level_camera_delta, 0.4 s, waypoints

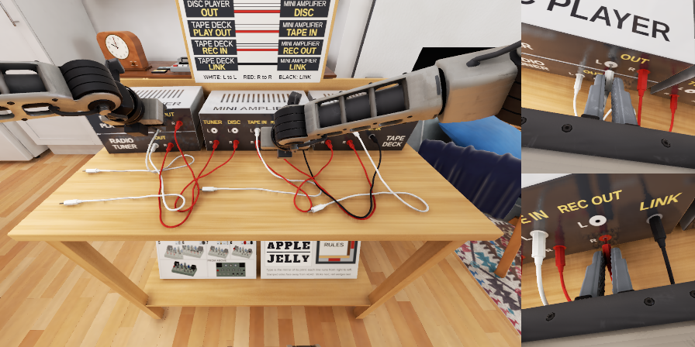R 56 301 468, 0 68 74, 100 0 1, 10. L -271 238 462, -5 69 72, 100 1 7, 10. Base. Head -1 41. Camera 343, 0 66 76, 100 0 0

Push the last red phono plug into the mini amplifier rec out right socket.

R500500507500500500490 L500500507500500500490 B500500500 E501499
